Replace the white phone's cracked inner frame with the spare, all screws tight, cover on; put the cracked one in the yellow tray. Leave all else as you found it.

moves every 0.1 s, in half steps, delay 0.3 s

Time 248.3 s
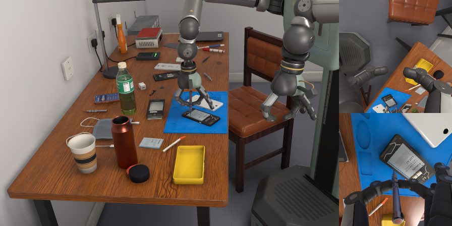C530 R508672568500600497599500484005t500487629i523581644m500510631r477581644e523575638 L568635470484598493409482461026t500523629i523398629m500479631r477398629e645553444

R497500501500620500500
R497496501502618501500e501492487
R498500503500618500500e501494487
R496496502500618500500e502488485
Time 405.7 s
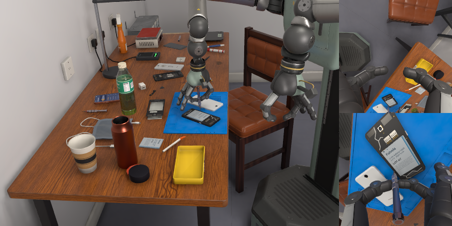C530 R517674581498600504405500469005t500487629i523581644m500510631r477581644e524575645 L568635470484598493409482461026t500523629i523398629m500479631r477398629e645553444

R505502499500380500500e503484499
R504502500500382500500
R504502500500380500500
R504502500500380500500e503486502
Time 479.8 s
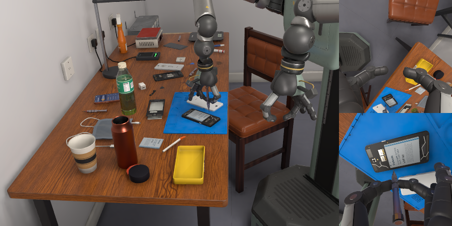C530 R526672574504600502453500588005t500487629i523581644m500510631r477581644e526563637 L568635470484598493409483461026t500523629i523398629m500479631r477398629e645553444

R505500499502620501500e496520511
R505500499502620501500
R504500498500620500500
R504498498500618500500e498516508
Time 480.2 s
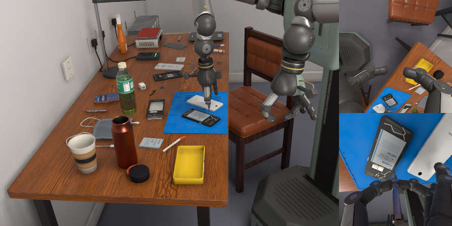C530 R527672574504600498549500587005t500487629i523581644m500510631r477581644e525568642 L568635470484598493409482461026t500523629i523398629m500479631r477398629e645553444

R501498498500618500500
R501498498500618500500
R501500498500618500500e498510496
R499500497502618501500
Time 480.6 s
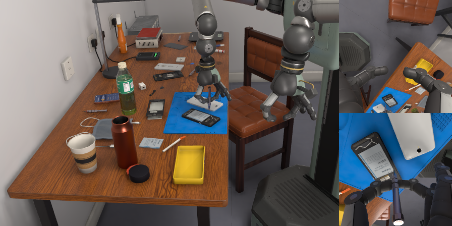C530 R527672573501600495596500527005t500487629i523581644m500510631r477581644e524572645 L568635470484598493409483461026t500523629i523398629m500479631r477398629e645553444

R498498496502620501500e498494485
R499498497500618500500e500490481
R498498499500620500500e500492481
R497498501500620500500e501486479
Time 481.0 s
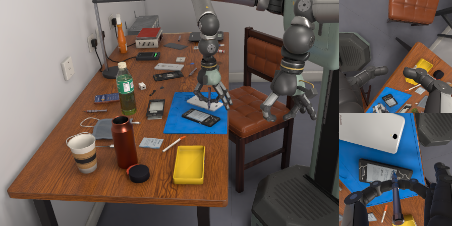C530 R526672572497600496582500443005t500487629i523581644m500510631r477581644e524574643 L568635470484598493409483461026t500523629i523398629m500479631r477398629e645553444

R496498502500620500500
R496498502500618500500e501488482
R498500503502618501500e501488479
R498498503502618501500e498500487
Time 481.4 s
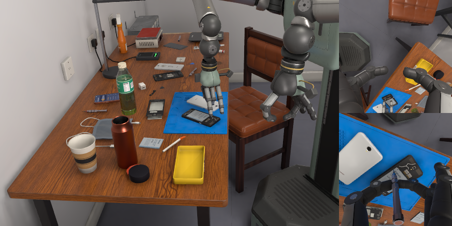C530 R525672572495600500495500400005t500487629i523581644m500510631r477581644e524572640 L568635470484598493409482461026t500523629i523398629m500479631r477398629e645553444

R500498504500620500500
R499498506500612500500e496516502
R501500505500568500500
R501500503499526502500
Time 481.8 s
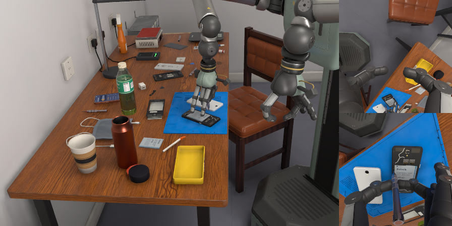C530 R525672573497600504427500432005t500487629i523581644m500510631r477581644e523571637 L568635470484598493409482461026t500523629i523398629m500479631r477398629e645553444

R502498501499504502500
hold
R502500501
R502508501
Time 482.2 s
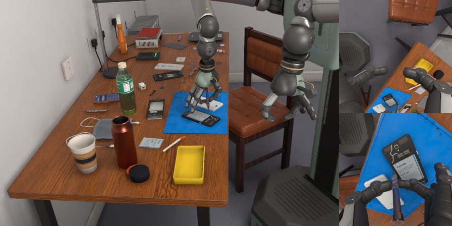C530 R525672573498600504409500458005t500487629i523581644m500510631r477581644e523573638 L568635470484598493409482461026t500523629i523398629m500479631r477398629e645553444

R503514502502500501500
R503510502
R502502501500492500500
R502502501500450500500
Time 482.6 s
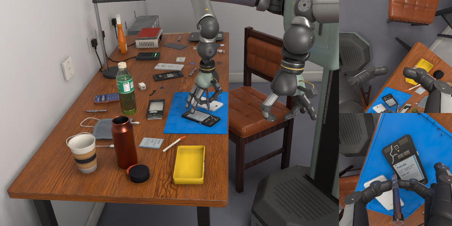C530 R525673573497600505409500458005t500487629i523581644m500510631r477581644e523573637 L568635470484598493409482461026t500523629i523398629m500479631r477398629e645553444

R502502501500406500500e503486495
R503502499500384500500
R505502499498380499500e504486500
R504502500498380499500
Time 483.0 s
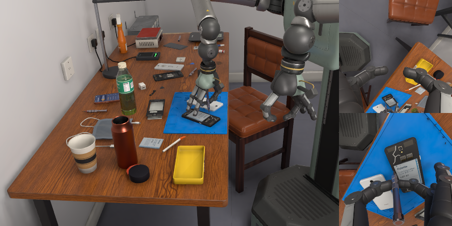C530 R525673573495600504438500422005t500487629i523581644m500510631r477581644e523572636 L568635470484598493409482461026t500523629i523398629m500479631r477398629e645553444

R503502502500380500500
R506502501500380500500e504486505
R505502503500380500500
R505502503498380499500e506486506
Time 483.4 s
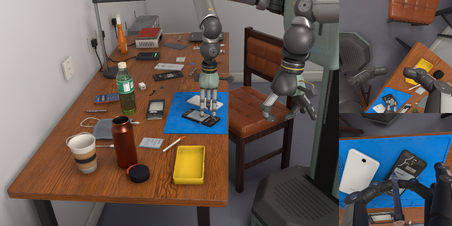C530 R526674572494600499511500401005t500487629i523581644m500510631r477581644e524569638 L568635470484598493409482461026t500523629i523398629m500479631r477398629e645553444

R504502505498380499500
R504502505498380499500
R504502505500380500500e503486502
R503502507500380500500
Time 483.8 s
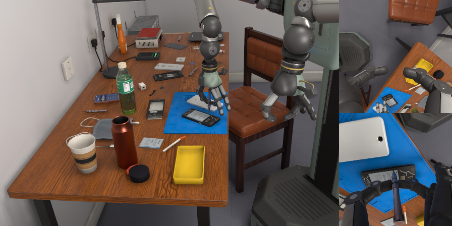C530 R527674572497600495584500446005t500487629i523581644m500510631r477581644e525565640 L568635470484598493409483461026t500523629i523398629m500479631r477398629e645553444

R501502505500380500500e505482491
R501502505498380499500
R499502506498380499500e500500493
R499502506500380500500e494514499
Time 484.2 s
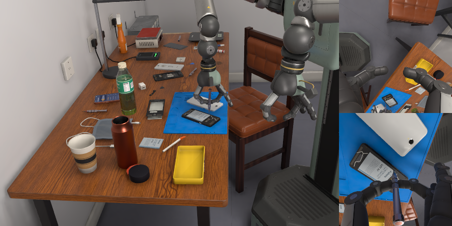C530 R527674573501600495595500532005t500487629i523581644m500510631r477581644e526562640 L568635470484598493409482461026t500523629i523398629m500479631r477398629e645553444

R500502504500380500500e491524495
R498502503498380499500e492522493
R496502502498380499500
R497502501500380500500e497504482
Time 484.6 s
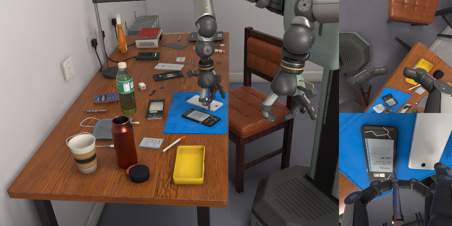C530 R527674574505600498535500594005t500487629i523581644m500510631r477581644e526563639 L568635470484598493409482461026t500523629i523398629m500479631r477398629e645553444

R499502502500380500500
R497502501500380500500
R498502499500380500500
R498502499500380500500
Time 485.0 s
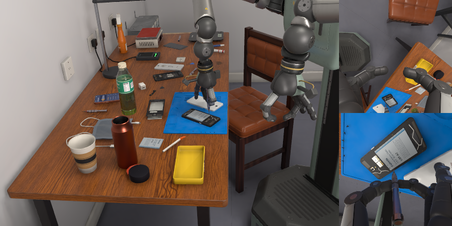C530 R526673574504600503449500586005t500487629i523581644m500510631r477581644e526563636 L568635470484598493409483461026t500523629i523398629m500479631r477398629e645553444

R500502500500388500500
R500502500498432499500
R501502503500474500500
R501502503
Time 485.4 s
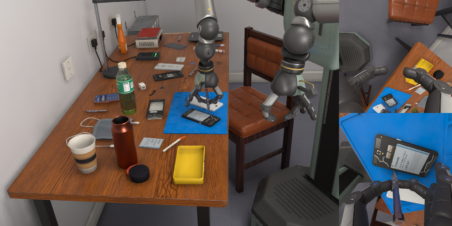C530 R525673573500600506400499510005t500487629i523581644m500510631r477581644e527559631 L568635470484598493409482461026t500523629i523398629m500479631r477398629e645553444

hold
R501500503
R501492503
R501486503498508499500
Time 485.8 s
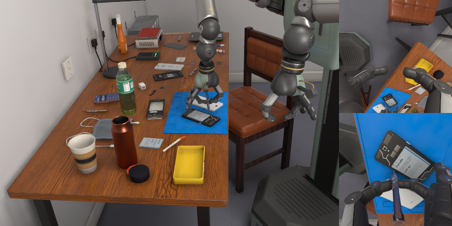C530 R525673573500600506400499505005t500487629i523581644m500510631r477581644e527558630 L568635470484598493409482461026t500523629i523398629m500479631r477398629e645553444

R502488504500548500500
R504494505500594500500
R505498503500614500500e493522517
R502498504500616500500
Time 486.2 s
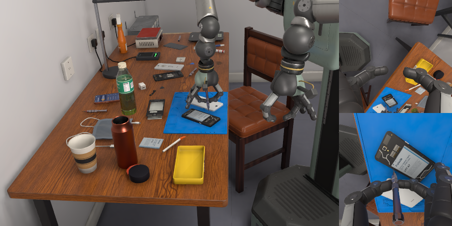C530 R525672574501600505405500530005t500487629i523581644m500510631r477581644e527558632 L568635470484598493409482461026t500523629i523398629m500479631r477398629e645553444

R503498502500618500500
R505500503500618500500
R506500501502620501500e495522520
R506498501502618501500
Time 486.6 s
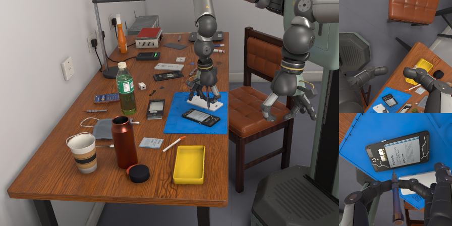C530 R526671574505600502452500588005t500487629i523581644m500510631r477581644e526563637 L568635470484598493409483461026t500523629i523398629m500479631r477398629e645553444

R505498499500616500500
R505500499500618500500e497520517
R503500499502620501500
R502498497502620501500
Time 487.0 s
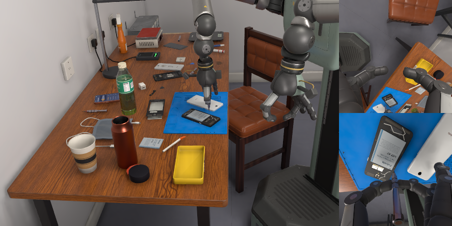C530 R527671574505600497548500587005t500487629i523581644m500510631r477581644e525569643 L568635470484598493409482461026t500523629i523398629m500479631r477398629e645553444

R504498498500618500500e497516505
R504500498500618500500
R500498496499618502500
R499500497502618501500e496512491
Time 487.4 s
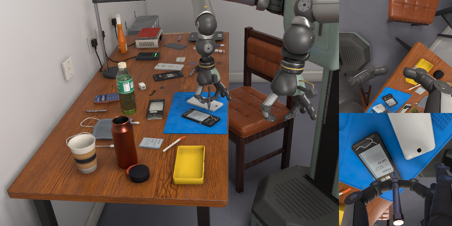C530 R527672573502600495596500527005t500487629i523581644m500510631r477581644e524572645 L568635470484598493409482461026t500523629i523398629m500479631r477398629e645553444

R498498499500618500500e499496486
R498498499500620500500e501486479
R497498501500618500500
R497498501500618500500e501488475
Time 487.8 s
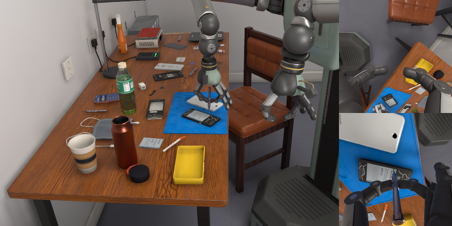C530 R526672572497600496582500443005t500487629i523581644m500510631r477581644e524574644 L568635470484598493409483461026t500523629i523398629m500479631r477398629e645553444

R497500501502618501500e500484472
R496498502502618501500e501486475
R498498503500620500500e501488482
R497498505499620502500
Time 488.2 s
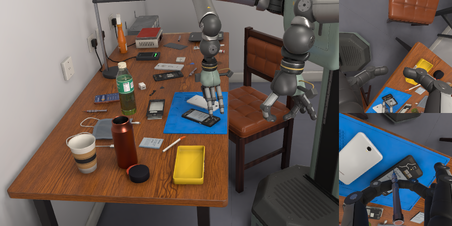C530 R525672572494600500508500400005t500487629i523581644m500510631r477581644e524571639 L568635470484598493409482461026t500523629i523398629m500479631r477398629e645553444

R500498504499620502500e497512493
R501500505500612500500
R500498504500570500500
R501498503500524500500
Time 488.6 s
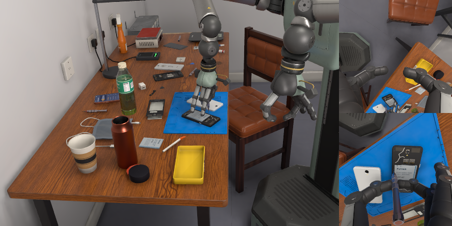C530 R525672573496600504420500440005t500487629i523581644m500510631r477581644e524571637 L568635470484598493409482461026t500523629i523398629m500479631r477398629e645553444

R502498501
hold
hold
R485496475500478500500
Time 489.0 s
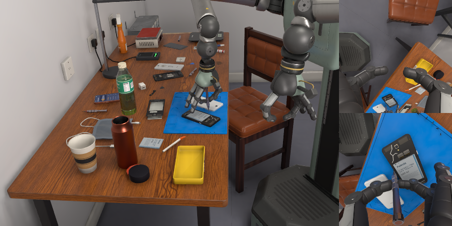C530 R525672573498600505409500458005t500487629i523581644m500510631r477581644e523572637 L568635470484598493409483461026t500523629i523398629m500479631r477398629e645553444

R467492450500456500500
R462490438500448500500e502486441
R464492439500448500500e505484440
R463498441499446502500e506492443
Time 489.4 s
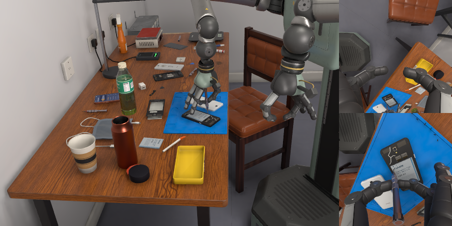C530 R521671568497600505418500443005t500487629i523581644m500510631r477581644e523572632 L568635470484598493409482461026t500523629i523398629m500479631r477398629e645553444

R465504442497446501500e507500441
R464508444500448500500
R465508445499448502500
R471510455499448502500
